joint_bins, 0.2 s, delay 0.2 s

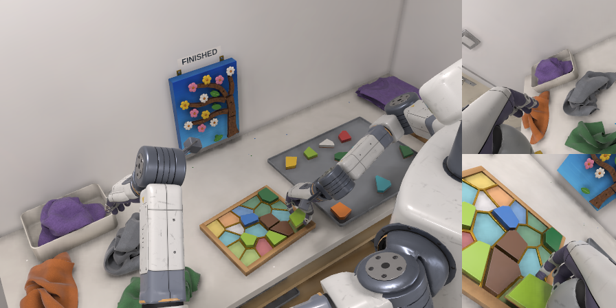R joints 55 46 -94 126 17 -86 99, 433 -151 52, 0 0 -100, 98 -20 0, 26, tips 15 18 124, 15 73 126, 7 45 63, -10 42 56, -22 42 51. L joints 67 53 -40 110 59 -97 40, 564 284 358, 0 0 -100, -100 0 0, 96, tips 15 12 123, 21 -106 124, 4 -106 125, -12 -107 122, -28 -104 102. Torso joints 747. Base. Camera 13 650 1028, 49 -59 -63, -79 -61 -5

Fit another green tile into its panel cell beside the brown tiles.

126 127 128 126 126 129 128 29 127 123 128 127 133 128 128 128 128 128 128 128 128 128 128 128 128 128 128 128 128 128 255 128 128 128 128 128 128 128 128 128 128 128 128 128 128 128 128 128 128 128
